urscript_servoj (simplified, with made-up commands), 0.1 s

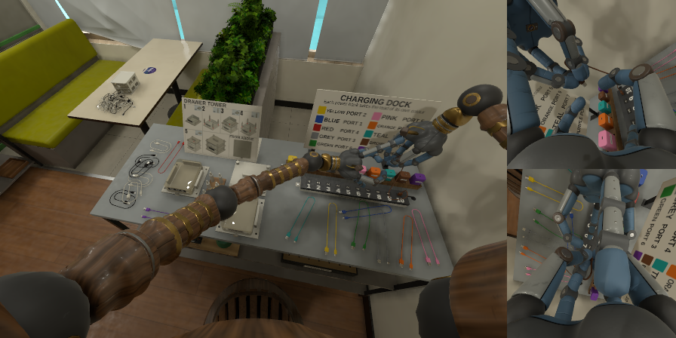R joints 85 75 -85 100 91 -92 53, 582 -534 281, 3 28 -96, 79 -59 -15, 1, tips 0 -11 178, 13 2 178, -2 10 178, -12 -2 180. L joints -19 45 -56 53 135 -36 -11, 583 -523 240, -9 -100 0, -100 9 0, 40, tips 0 30 163, 147 0 156, 0 -30 163, -146 0 157. Torso joints 509. Base. Head 0 54. Camera 110 -7 884, 58 0 -81, 0 -100 0
right: servoj([1.4782, 1.3029, -1.4811, 1.7470, 1.5884, -1.6010, 0.9204])
right: rq_move(254)
right: set_thumb([0.000, -0.011, 0.178])
right: set_index([0.013, 0.002, 0.178])
right: set_middle([-0.002, 0.010, 0.178])
right: set_ring([-0.012, -0.002, 0.180])
left: servoj([-0.3258, 0.7794, -0.9721, 0.9229, 2.3557, -0.6239, -0.2005])
left: rq_move(202)
left: set_thumb([0.000, 0.030, 0.163])
left: set_index([0.147, 0.000, 0.156])
left: set_middle([0.000, -0.030, 0.163])
left: set_ring([-0.146, 0.000, 0.157])
set_torso([0.509])
set_base([0.000, 0.000, 0.0000])
set_head([-0.0016, 0.9422])

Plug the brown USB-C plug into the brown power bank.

right: servoj([1.4812, 1.3026, -1.4781, 1.7357, 1.5904, -1.6041, 0.9067])
right: rq_move(255)
right: set_thumb([0.000, -0.003, 0.173])
right: set_index([-0.001, 0.000, 0.170])
right: set_middle([0.000, -0.004, 0.170])
right: set_ring([0.004, 0.000, 0.170])
left: servoj([-0.2385, 0.7479, -1.0294, 0.9897, 2.3543, -0.6324, -0.1945])
left: set_index([0.151, 0.000, 0.152])
left: set_ring([-0.146, 0.000, 0.158])
set_base([0.000, 0.000, -0.0001])
set_head([-0.0015, 0.9433])
